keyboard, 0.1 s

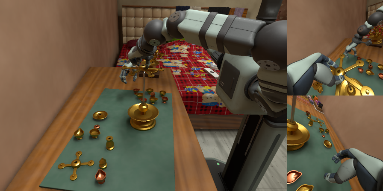R -65 409 871, 6 99 -14, -86 -2 -51, 41, tips 13 12 104, 20 66 105, 5 66 105, -8 34 55. L 1 242 660, 24 87 44, 87 1 -50, 15, tips 12 -20 105, 12 -57 105, 5 -37 53, -8 -36 47. Base. Camera 547, 1 50 87, 100 -2 0

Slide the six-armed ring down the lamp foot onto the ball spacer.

L> d1 f3 w3 x14
